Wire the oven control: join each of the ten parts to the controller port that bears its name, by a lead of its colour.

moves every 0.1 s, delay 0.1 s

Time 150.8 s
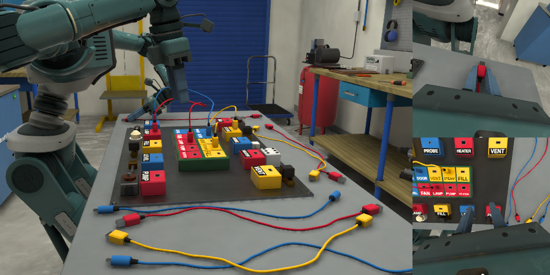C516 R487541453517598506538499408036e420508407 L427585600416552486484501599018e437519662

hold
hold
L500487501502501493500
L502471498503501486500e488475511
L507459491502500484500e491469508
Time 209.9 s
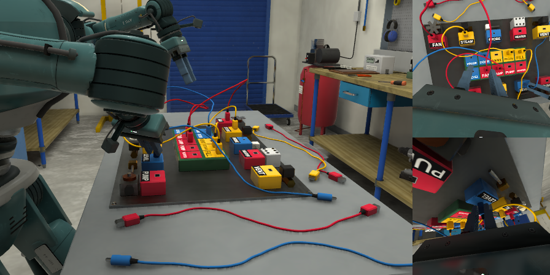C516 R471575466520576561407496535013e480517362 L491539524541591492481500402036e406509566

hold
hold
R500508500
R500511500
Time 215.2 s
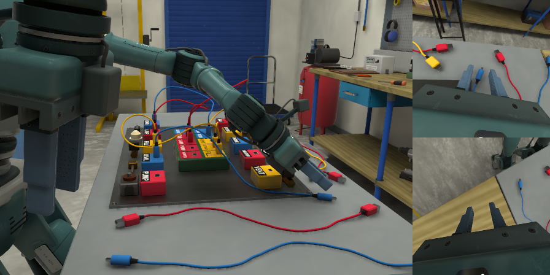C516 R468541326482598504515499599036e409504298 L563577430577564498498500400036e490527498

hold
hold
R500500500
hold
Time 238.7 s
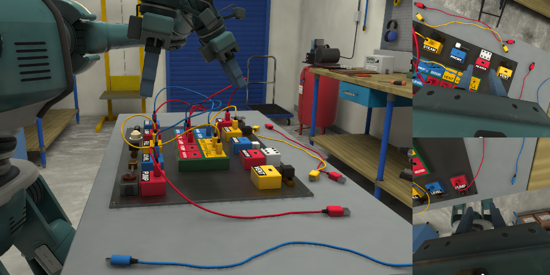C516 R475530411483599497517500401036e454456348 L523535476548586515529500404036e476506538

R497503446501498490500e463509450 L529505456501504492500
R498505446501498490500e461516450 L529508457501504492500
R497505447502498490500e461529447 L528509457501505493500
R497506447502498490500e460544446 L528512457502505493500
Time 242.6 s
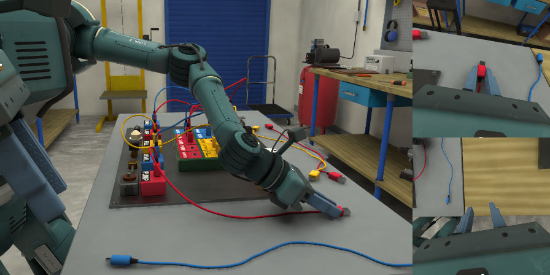C516 R470540326540591514532500405036e385528302 L563585414584554502503500400018e491521476

L493459508500499516500
R500500500 L487456512500499516500
L483456518499498516500
L478459524499498516500
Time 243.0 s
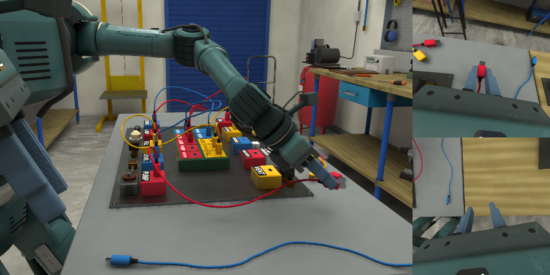C516 R470540326540591514532500405036e385528302 L559567418569572503504500400018e493508486

L473464528499499516500e498471534
L470468531499499516500e496474534
L468472534500498516500e494482535
L467477536500498516500
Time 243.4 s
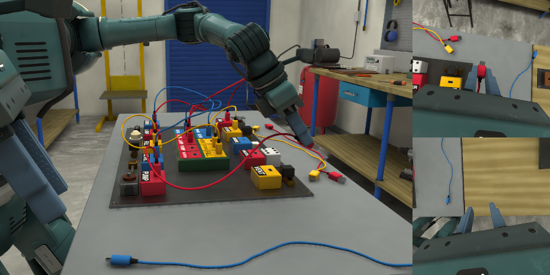C516 R470540326540591514532500405036e385528302 L547551431550586503506499400018e491497501

L466482537499498516500
L464485537499498516500
L463487538499499517500
L463490539499499517500
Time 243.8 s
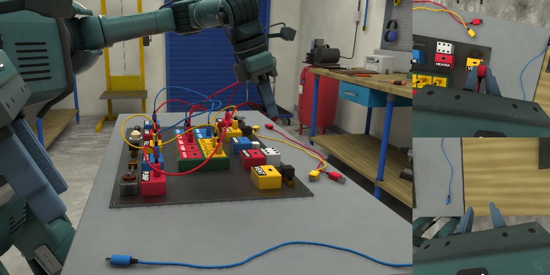C516 R470540326540591514532500405036e385528302 L532544447528596502508500400018e487495517

L463494539499498516500
L462497539499498516500
L462500539499499516500
L462505540499499517500
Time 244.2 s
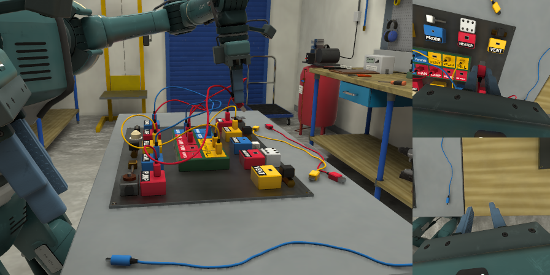C516 R470540326540591514533500405036e385528302 L515541463505600500510499400018e479496533

L463510539499498517500
L465517537499498516500e477510528
L469527533499498516500
L474536526499499516500
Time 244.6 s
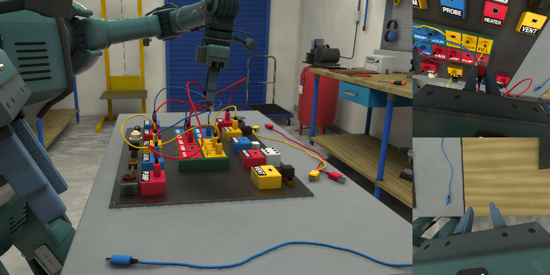C516 R470540326540591514532500405036e385528302 L500547480481598497512500401018e468501546

L483540516498499516500
L492539508498499516500
L497532503498499515500
L499524501498499514500
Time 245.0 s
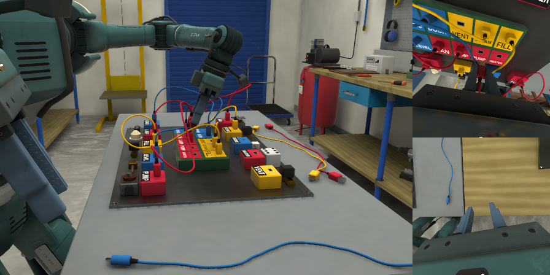C516 R470540326540591514532500405036e385528302 L493564486457590494514500401018e468510546

L500512500499499508500
hold
hold
L500500501500500500500
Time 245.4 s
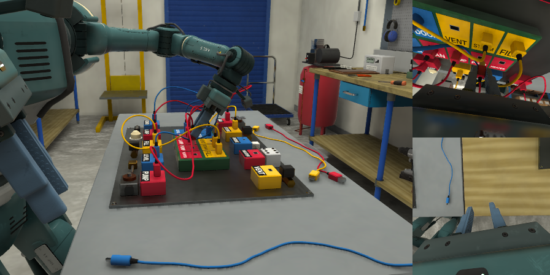C516 R470540326540591514532500405036e385528302 L493568486449585492515500401018e470512545

hold
L500500500
hold
hold
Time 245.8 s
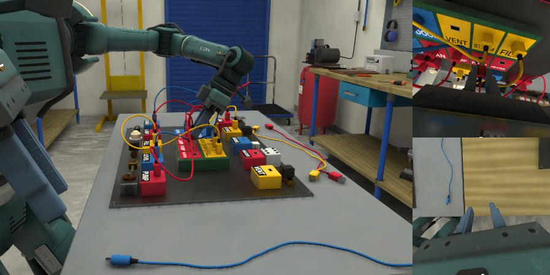C516 R470540326540591514532500405036e385528302 L493568486449585492515500401018e470512545

hold
L500502502
L499504504500499500500
L499505504
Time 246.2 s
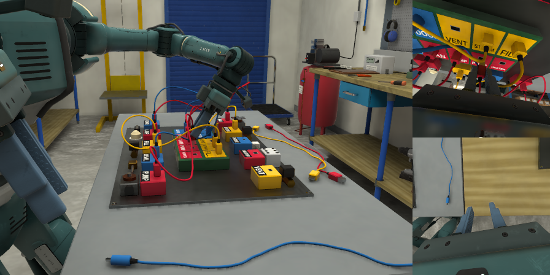C516 R470540326540591514532500405036e385528302 L493569487449585492515500401018e469512545

L500507502
L500511500
L500513499
L500509500
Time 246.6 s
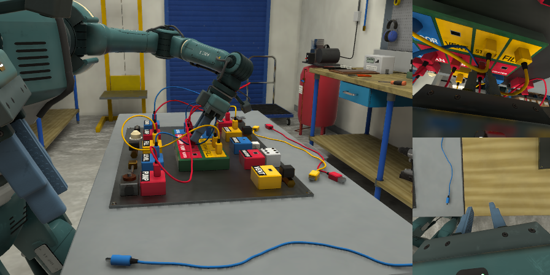C516 R470540326540591514532500405036e385528302 L493573487448585492515500401018e469513545

hold
hold
hold
L500510500
L500516500
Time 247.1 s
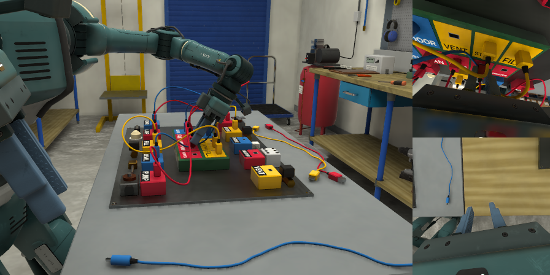C516 R470540326540591514532500405036e385528302 L493574487448585492515500401018e470514545

L500515500
hold
hold
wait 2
L500506500
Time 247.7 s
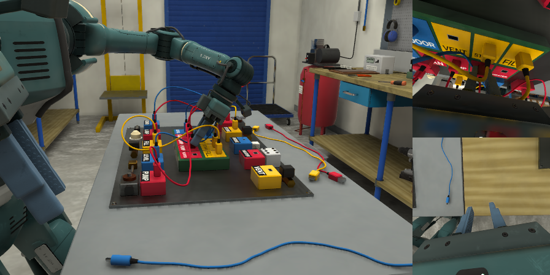C516 R469540326540591514532500405036e385528302 L493574487448585492515500401018e470514544

L500500500
L500498500
hold
hold
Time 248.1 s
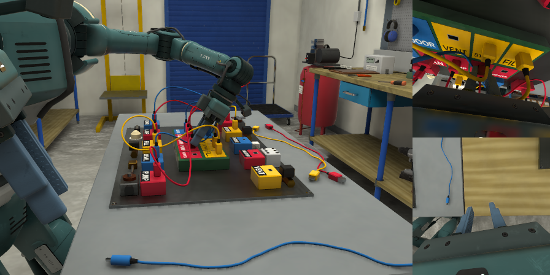C516 R470540326540591514532500405036e385528302 L493574487448585492515500401018e469514545

hold
L500498500500500500510
L500498500500500500507
hold
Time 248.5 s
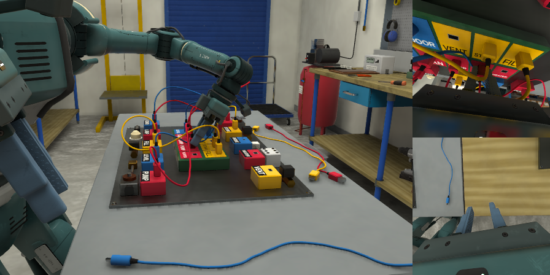C516 R470540326540591514532500405036e385528302 L493574487449586492515500401023e469514545

hold
L500498500
L500486500
L501472500500500499500e498486503
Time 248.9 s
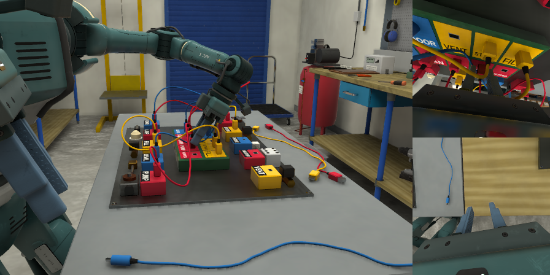C516 R470540326540591514532500405036e385528302 L493573487449585492516500401025e469513545

L501462501501500492500
L501456501503499485500
L502453504503498482500
L505453507503497482500
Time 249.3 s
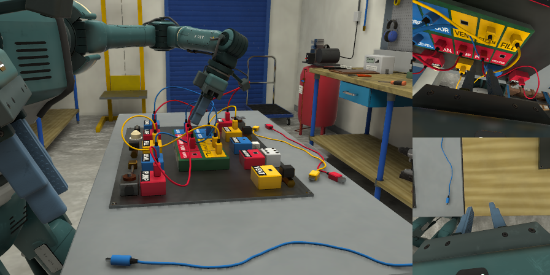C516 R470540326540591514532500405036e385528302 L493555488463593494516500401025e464504550

L509455513504496482500
L513459519504495482511
L518468527504494482500
L522478534504493483500
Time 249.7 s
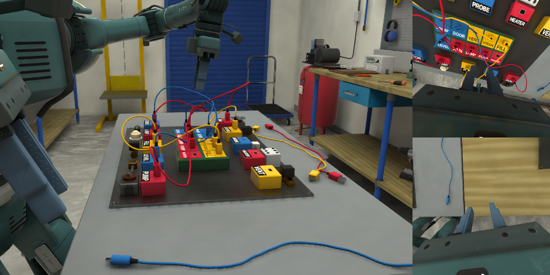C516 R470540326540591514532500405036e385528302 L498536495491600497523500403034e456499554

L524487538505492484500
L525494540506492484500
L526500541506491484500
L526504541506490485500
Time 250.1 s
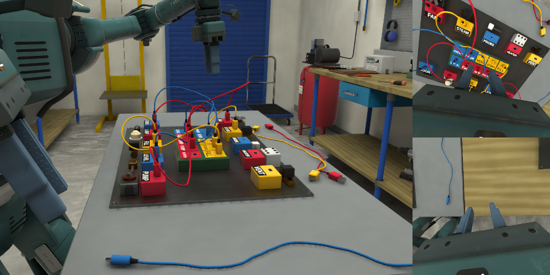C516 R470540326540591514532500405036e385528302 L509531512516599506535500406036e448501559

L525507540507489486500
L525510539507488487500
L525513539507487487500
L524515539508487487500
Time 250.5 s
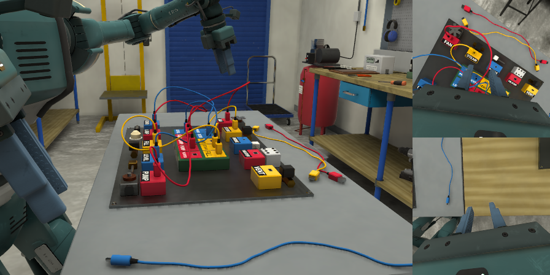C516 R470540326540591514532500405036e385528302 L520534530534592520551500414036e442504562

L523517538509487489500
L523519537509486490500e500501499
L523522536509485490500
L522524534509485491500
